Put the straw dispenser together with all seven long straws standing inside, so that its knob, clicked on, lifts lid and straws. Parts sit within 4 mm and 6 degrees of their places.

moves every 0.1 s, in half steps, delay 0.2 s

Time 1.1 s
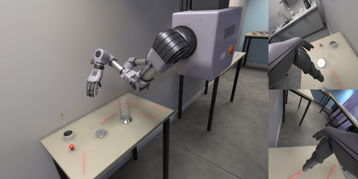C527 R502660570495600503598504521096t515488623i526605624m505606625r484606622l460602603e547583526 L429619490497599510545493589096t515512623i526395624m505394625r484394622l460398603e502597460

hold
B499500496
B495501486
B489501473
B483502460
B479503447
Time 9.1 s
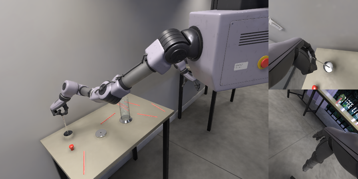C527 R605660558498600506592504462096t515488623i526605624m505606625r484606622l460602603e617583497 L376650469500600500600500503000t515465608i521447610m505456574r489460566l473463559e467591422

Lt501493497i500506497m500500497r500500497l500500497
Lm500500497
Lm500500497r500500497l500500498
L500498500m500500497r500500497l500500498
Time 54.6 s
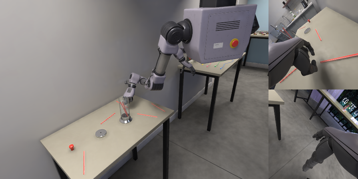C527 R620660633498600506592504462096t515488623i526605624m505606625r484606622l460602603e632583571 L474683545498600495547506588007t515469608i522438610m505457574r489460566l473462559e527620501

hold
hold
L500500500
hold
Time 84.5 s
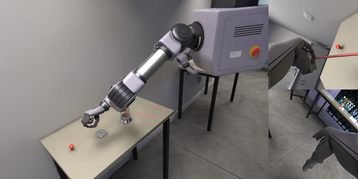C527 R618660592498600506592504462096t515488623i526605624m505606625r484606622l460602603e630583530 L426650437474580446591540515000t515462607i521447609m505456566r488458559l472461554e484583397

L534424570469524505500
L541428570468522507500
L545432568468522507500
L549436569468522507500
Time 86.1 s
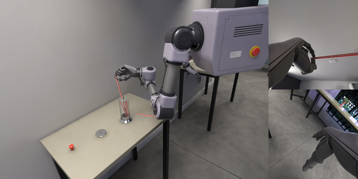C527 R618660592498600506592504462096t515488623i526605624m505606625r484606622l460602603e630583530 L467603497416512448553533422000t515462607i521447609m505456566r488458559l472461554e536624427

L518502523496514502500
L509502511
hold
hold
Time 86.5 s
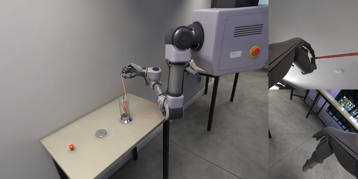C527 R618660592498600506592504462096t515488623i526605624m505606625r484606622l460602603e630583530 L473603504409508459541531414000t515462607i521447609m505456566r488458559l472461554e541625427

hold
hold
L502502501505500503500
L503504500507500507500
L504510498511500512500
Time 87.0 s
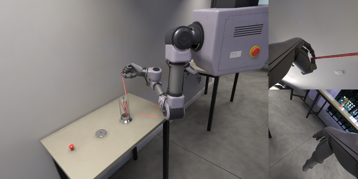C527 R618660592498600506592504462096t515488623i526605624m505606625r484606622l460602603e630583530 L473603504409508460541532414000t515462607i521447609m505456566r488458559l472461554e541625427

L504522498514500515500
L504546498514498512500
L503568500507498507500
L500584500502500504500
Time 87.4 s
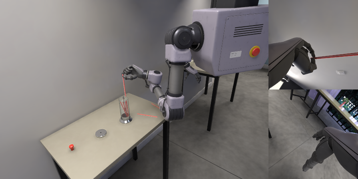C527 R618660592498600506592504462096t515488623i526605624m505606625r484606622l460602603e630583530 L474605504408504460538541417000t515462607i521447609m505456566r488458559l472461554e540625425

L500594500
L500592500
L500588500501500498500
L500580500
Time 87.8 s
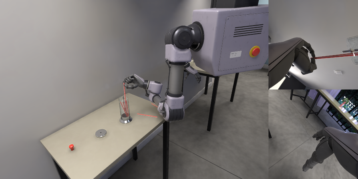C527 R618660592498600506592504462096t515488623i526605624m505606625r484606622l460602603e630583530 L474625504408502460537545419000t515462607i521447609m505456566r488458559l472461554e541625425

L500564500t500498500
L500544500t500499500i500501500
L500524500t500501500i500499500
L500512500
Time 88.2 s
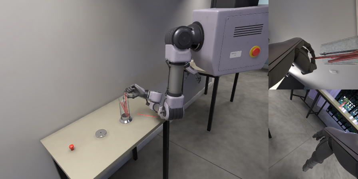C527 R618660592498600506592504462096t515488623i526605624m505606625r484606622l460602603e630583530 L474639504408502460537546419000t515462608i521447609m505456566r488458559l472461554e541625427

Lt500501500i500499500
Lt500501500i500499500
Lt500503500i500497500
Lt500504500i500496500
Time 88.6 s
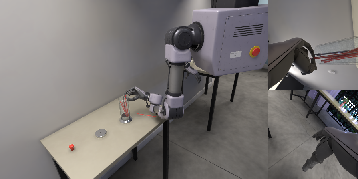C527 R618660592498600506592504462096t515488623i526605624m505606625r484606622l460602603e630583530 L474643504409502460537546419000t515464608i522446609m505456566r488458559l472461554e541625428

Lt500503500i500495500m500501504r500501503l500501503
Lm500501505r500501505l500501504
Lm500500506r500501505l500501504
Lm500500504r500500504l500501503
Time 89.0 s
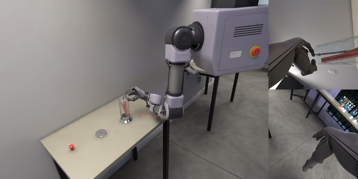C527 R618660592498600506592504462096t515488623i526605624m505606625r484606622l460602603e630583530 L474643504409502460537546419003t515467608i522442609m505456567r488459559l473461554e541625428

Lm500500503
Lr500500502
Ll500500501
hold
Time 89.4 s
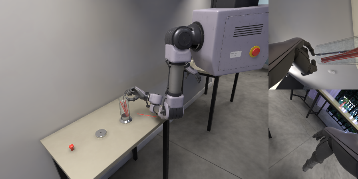C527 R618660592498600506592504462096t515488623i526605624m505606625r484606622l460602603e630583530 L474643504409502460537545419004t515467608i522440609m505457574r489460566l473462559e541625428

hold
L500492500t501501500i500499500
L500482503498500499500
L504478505497502493500i500499500
L509478509496504488500i500499500
L515482513495508479500
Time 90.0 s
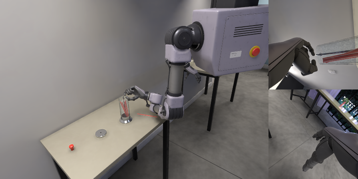C527 R618660592498600506592504462096t515488623i526605624m505606625r484606622l460602603e630583530 L474640504408503460537545419006t516468608i522439609m505456574r489460566l473462560e541625427

L520488517494510474500
L521496519492512470500
L521502519491514467500
L521504519493516465500
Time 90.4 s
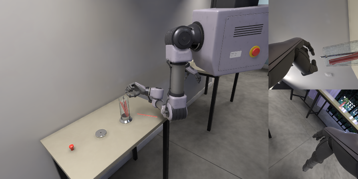C527 R618660592498600506592504462096t515488623i526605624m505606625r484606622l460602603e630583530 L478638507408517465539535415006t516468608i522438609m505456574r489460566l473462560e547625425

L519506521494516467500
L519508521494516467500
L518510523496518468500
L518516523496520468500
